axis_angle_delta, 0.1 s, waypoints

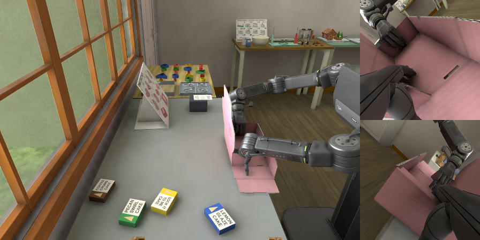R 546 -114 25, 0 14 -99, 0 99 14, 53, tips 4 -25 95, 18 40 102, 5 40 101, -9 40 99, -20 41 89. L 572 116 4, 2 -1 -100, 2 100 -1, 81, tips 14 22 97, 17 -102 97, 3 -106 95, -10 -101 96, -24 -95 80. Base. Camera 816 990 706, 3 -88 -48, -100 -3 -2

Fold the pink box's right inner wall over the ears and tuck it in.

right position: 0.4 0.4 -0.5; rotation: -0.79 0.00 -0.62 0.6; gripper: 3.8; thumb: 0.0 0.0 0.0; index: -0.1 -0.4 -0.2; middle: -0.1 -0.5 -0.3; ring: 0.1 -0.6 -0.4; little: 0.2 -0.4 -0.3
left position: -0.1 0.1 -1.4; rotation: 0.53 0.62 0.58 1.5; thumb: -0.1 -0.4 0.2; index: 0.0 0.4 0.2; middle: 0.0 0.3 0.2; ring: 0.0 -0.2 -0.2; little: 0.0 -0.4 -0.4
base: 0.0 0.0 0.0
